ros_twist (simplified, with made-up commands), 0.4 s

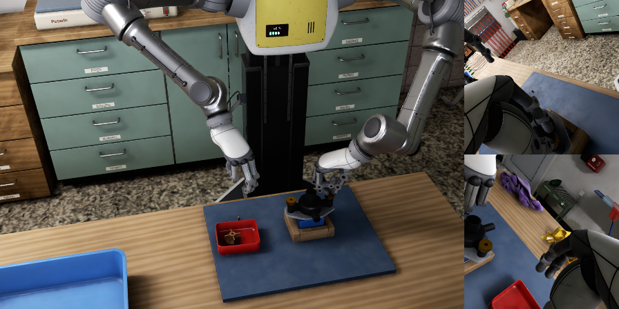R 590 -229 199, 0 0 -100, 92 39 0, 59, tips 12 13 134, 26 88 135, 7 89 135, -11 43 71. L 600 3 141, 0 0 -100, 39 92 0, 4, tips 17 -40 135, 26 -62 136, 7 -59 134, -11 -43 71. Base. Camera 1642 -366 1061, -80 9 -59, 13 99 -3

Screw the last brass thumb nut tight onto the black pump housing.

right_twist: {linear: {x: -0.001, y: 0.000, z: 0.000}, angular: {x: 0.00, y: 0.00, z: 0.00}}
right_gripper: {position: 0.059}
right_thumb: {thumb_x: 0.000, thumb_y: 0.000, thumb_z: 0.000}
right_index: {index_x: 0.000, index_y: 0.000, index_z: 0.000}
right_middle: {middle_x: 0.000, middle_y: 0.000, middle_z: 0.000}
right_ring: {ring_x: 0.000, ring_y: 0.000, ring_z: 0.000}
left_twist: {linear: {x: 0.001, y: 0.002, z: 0.000}, angular: {x: 0.02, y: -0.01, z: -0.15}}
left_gripper: {position: 0.013}
left_thumb: {thumb_x: 0.000, thumb_y: 0.000, thumb_z: 0.000}
left_index: {index_x: 0.000, index_y: 0.000, index_z: 0.000}
left_middle: {middle_x: 0.001, middle_y: -0.006, middle_z: 0.001}
left_ring: {ring_x: 0.000, ring_y: 0.000, ring_z: 0.000}
cmd_vel: {linear: {x: 0.000, y: 0.000}, angular: {z: 0.000}}
